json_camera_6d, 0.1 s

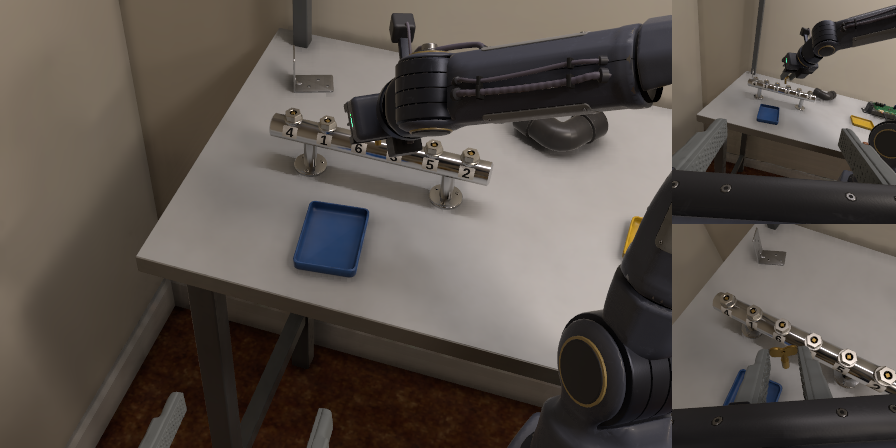R 53 -118 1133, -18 4 98, 97 -17 18, 27. L -69 153 729, 21 -58 79, 97 7 -21, 110. Camera 894, 2 -68 -73
{"right": {"position": [0.053, -0.118, 1.133], "rotation": [-0.175, -0.984, 0.011, 0.968, -0.171, 0.182], "gripper": 0.027}, "left": {"position": [-0.069, 0.153, 0.729], "rotation": [-0.071, -0.815, -0.576, 0.975, 0.067, -0.214], "gripper": 0.110}}

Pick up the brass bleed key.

{"right": {"position": [0.053, -0.118, 1.133], "rotation": [-0.172, -0.985, 0.013, 0.969, -0.167, 0.182], "gripper": 0.000}, "left": {"position": [-0.069, 0.153, 0.729], "rotation": [-0.070, -0.814, -0.576, 0.975, 0.067, -0.213], "gripper": 0.110}}
